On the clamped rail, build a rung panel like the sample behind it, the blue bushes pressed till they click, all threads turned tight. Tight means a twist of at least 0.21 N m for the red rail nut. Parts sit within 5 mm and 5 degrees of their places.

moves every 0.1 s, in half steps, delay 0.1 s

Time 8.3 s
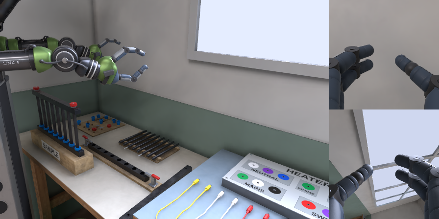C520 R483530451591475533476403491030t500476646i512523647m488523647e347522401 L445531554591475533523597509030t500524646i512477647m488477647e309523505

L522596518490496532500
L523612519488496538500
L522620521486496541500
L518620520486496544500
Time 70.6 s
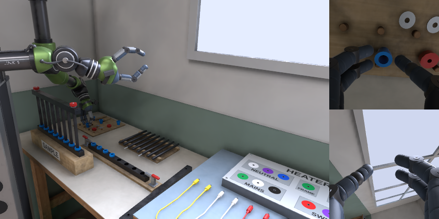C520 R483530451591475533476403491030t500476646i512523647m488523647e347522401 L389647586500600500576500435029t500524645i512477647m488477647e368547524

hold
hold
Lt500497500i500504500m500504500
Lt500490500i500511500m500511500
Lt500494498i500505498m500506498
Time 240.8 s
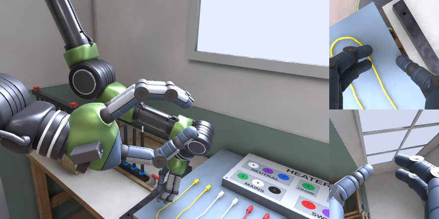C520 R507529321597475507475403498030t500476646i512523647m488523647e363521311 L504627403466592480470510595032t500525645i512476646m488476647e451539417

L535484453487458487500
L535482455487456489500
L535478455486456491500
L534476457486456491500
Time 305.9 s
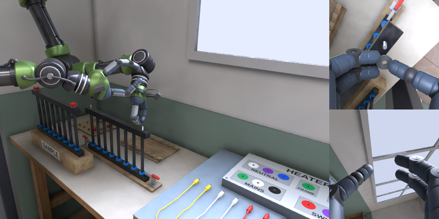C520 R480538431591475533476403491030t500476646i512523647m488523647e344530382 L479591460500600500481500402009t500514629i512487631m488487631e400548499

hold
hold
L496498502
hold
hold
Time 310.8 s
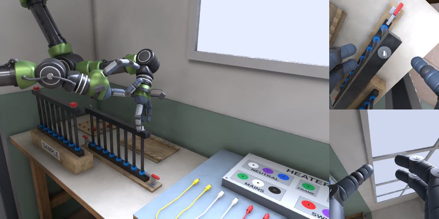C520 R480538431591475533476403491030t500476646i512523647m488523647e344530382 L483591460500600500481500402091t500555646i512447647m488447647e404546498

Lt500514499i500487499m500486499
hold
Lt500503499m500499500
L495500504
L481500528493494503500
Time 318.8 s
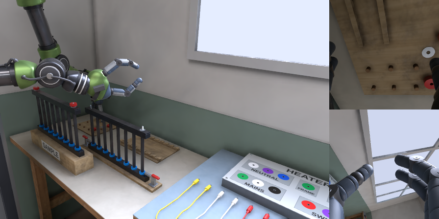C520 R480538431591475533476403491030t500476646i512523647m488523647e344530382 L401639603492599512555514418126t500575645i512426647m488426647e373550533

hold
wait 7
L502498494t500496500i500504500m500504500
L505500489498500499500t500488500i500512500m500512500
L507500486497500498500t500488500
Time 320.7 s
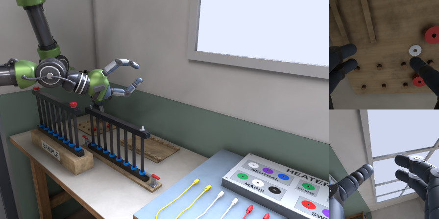C520 R480538431591475533476403491030t500476646i512523647m488523647e344530382 L404640598494599508555510417068t500543642i512457644m488457644e373551531

L507502486497500498500t500489492i500511490m500511490
L507500486497500498500t500490497i500510495m500510495
L509500484497500498500t500490499i500510499m500509499
L507500486t500494500i500505500m500505500
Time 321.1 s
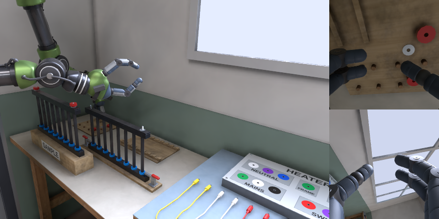C520 R480538431591475533476403491030t500476646i512523647m488523647e344530382 L406640596496600506555508417039t500528630i512472631m488472631e374551531

L507500486497500498500t500497499i500502499m500503499
L507500486t500497500i500503500m500504500
L509500487497500498500t500496500i500505500m500505500
L509502487m500505500
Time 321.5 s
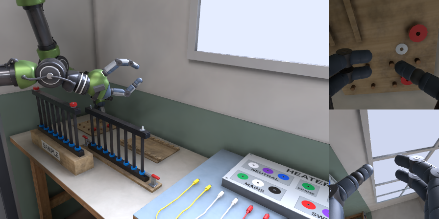C520 R480538431591475533476403491030t500476646i512523647m488523647e344530382 L407641593497600504555505417027t500522629i512477631m488478631e374551530

L509502487497500498500t500499499i500501499m500501499
L507502486497500498500t500496498i500503499m500503499
L507500486497500498500t500499500i500501500m500501500
L507500486t500497499i500503499m500503499
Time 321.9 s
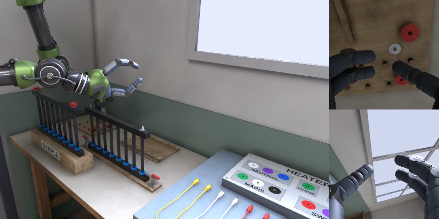C520 R480538431591475533476403491030t500476646i512523647m488523647e344530382 L409641591498600503555503417020t500518629i512481630m488482630e374551529

L507502486497500498500t500501501i500501500m500500501
L506506487
L505508489i500500501
L506510492498500499500
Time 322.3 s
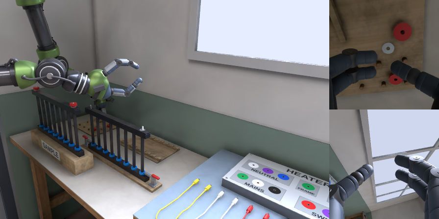C520 R480538431591475533476403491030t500476646i512523647m488523647e344530382 L411642588499600501555501417017t500517629i512483630m488483631e374551529

L505512493
L503514495
L501514496
L500514497
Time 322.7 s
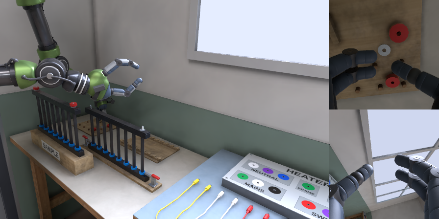C520 R480538431591475533476403491030t500476646i512523647m488523647e344530382 L412644587499600500556500417018t500518629i512483631m488483631e374551529

L500514497
L500514500
L500512497
L498508499
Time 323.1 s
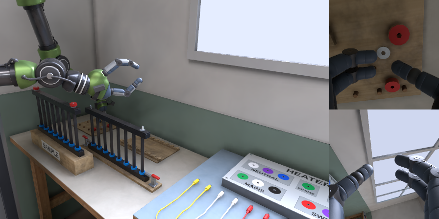C520 R480538431591475533476403491030t500476646i512523647m488523647e344530382 L412647587499600500555500417018t500518629i512483631m488483631e375551531

hold
L500500500
hold
hold
L500512497
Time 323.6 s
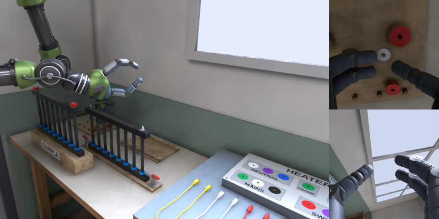C520 R480538431591475533476403491030t500476646i512523647m488523647e344530382 L412648587499600500556500417018t500518629i512483631m488483631e375551531

L498524496
L498530496501500498500
L497526498
L497516498
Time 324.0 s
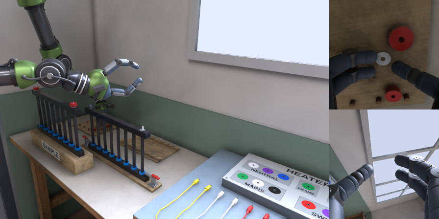C520 R480538431591475533476403491030t500476646i512523647m488523647e344530382 L411652587500600500555500417018t500518629i512483631m488483631e376550533

L498506499
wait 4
L501500498
L500502497
hold
L498502499
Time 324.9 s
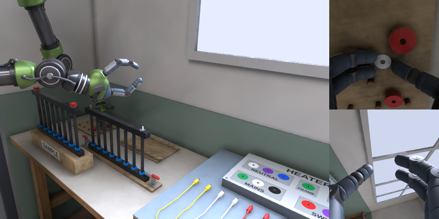C520 R480538431591475533476403491030t500476646i512523647m488523647e344530382 L411654587500600500556500417017t500517629i512483631m488483631e376550534

Lt500501501
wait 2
Lt500496501i500505500m500505500
hold
Lt500496501i500505500m500506500
Lt500499500i500501499m500501499
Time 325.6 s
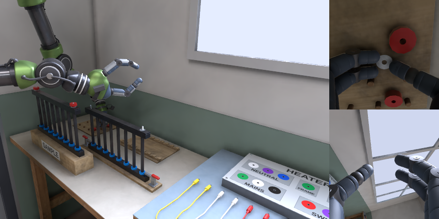C520 R480538431591475533476403491030t500476646i512523647m488523647e344530382 L411654587500600500556500417011t500514629i512487631m488487631e376550535

Lt500498499i500502499m500501499
L498502499t500496498i500504498m500503498
Lt500496498
hold
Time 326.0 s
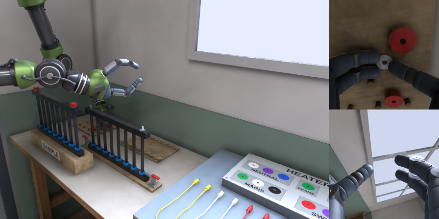C520 R480538431591475533476403491030t500476646i512523647m488523647e344530382 L411654587500600500556500417009t500514629i512487631m488488630e376550535

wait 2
L500468500
L503436502
L514404512506502502500
L527392521513502502500
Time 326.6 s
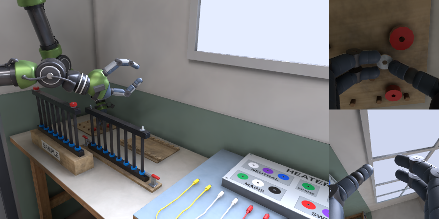C520 R480538432591475533476403492030t500476646i512523647m488523647e344530382 L412649587500600500556500417009t500514629i512487631m488488630e375551531

L541384526518502503500
L547384528520500502500
L548384521522500503500
L546384515523498502500
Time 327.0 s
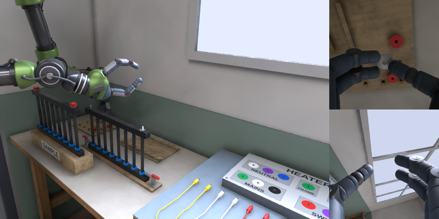C520 R480538431591475533476403491030t500476646i512523647m488523647e344530382 L418629592499599510555509417009t500514629i512487631m488488630e374552525

L543380505523498499500
L541378497521498498500
L538380480521494498500
L534384465519490497500
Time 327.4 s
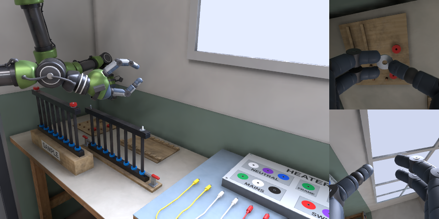C520 R480538431591475533476403491030t500476646i512523647m488523647e344530382 L426608594498597524556521420009t500514629i512487631m488488630e373553520

L528394442519486494500
L523408421515482493500
L515430401508476491500
L507450388504470491500
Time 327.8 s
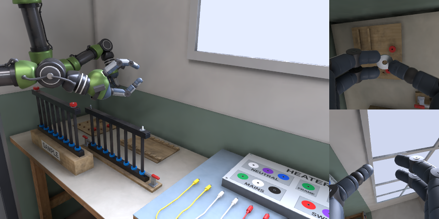C520 R480538431591475533476403491030t500476646i512523647m488523647e344530382 L431588585499594535562528427009t500514629i512487631m488488630e370554513

L499472380497468491500
L491490377491468489500
L484506377485466490500
L478518378482466490500
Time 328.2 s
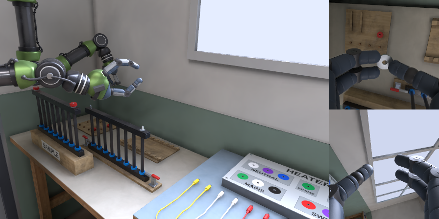C520 R480538431591475533476403491030t500476646i512523647m488523647e344530382 L432582564497594535577524441009t500514629i512487631m488488630e359554502

L471522380480466491500
L466524381479468492500
L459520384477468491500
L456518384474468492500
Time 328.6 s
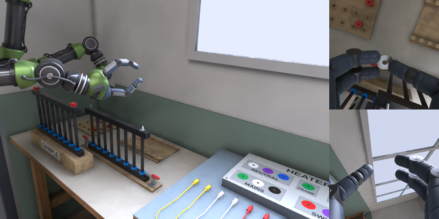C520 R480538431591475533476403491030t500476646i512523647m488523647e344530382 L427585542496597523589514456009t500514629i512487631m488488630e343550493

L451510388472468491500
L449508394474470492500
L458514417477476494500
L470524445483484496500
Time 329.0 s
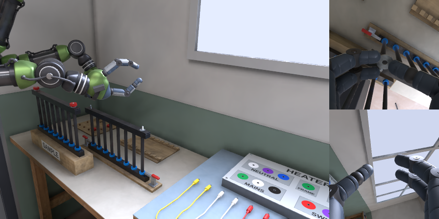C520 R480538431591475533476403491030t500476646i512523647m488523647e344530382 L419588521498600508596504473009t500514629i512487631m488488630e323542491

L485520473490490498500
hold
hold
hold
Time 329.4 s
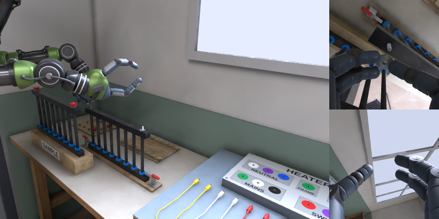C520 R480538431591475533476403491030t500476646i512523647m488523647e344530382 L415591514500600500598500481009t500514629i512487631m488488630e316538492

hold
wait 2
L502500501
L502502501
L502502501
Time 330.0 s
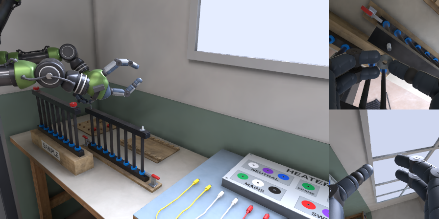C520 R480538431591475533476403491030t500476646i512523647m488523647e344530382 L415591514500600500598500481009t500514629i512487631m488488630e316538492

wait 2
L502500501
L502502504
L504504508501500498500
L506506509
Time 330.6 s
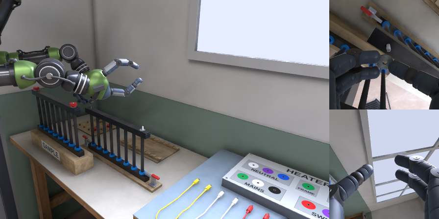C520 R480538431591475533476403491030t500476646i512523647m488523647e344530382 L415591514500600500598500481009t500514629i512487631m488488630e316538492

L508506510503500500500
L508506510
L506506512
L504506508
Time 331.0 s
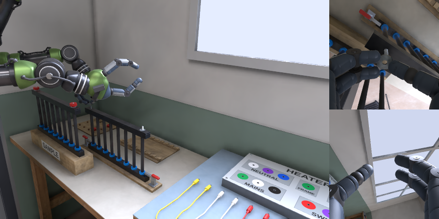C520 R480538431591475533476403491030t500476646i512523647m488523647e344530382 L416592516500600501598500481009t500514629i512487631m488488630e317539491

L502506504
L502506501
L500508500
L500510500
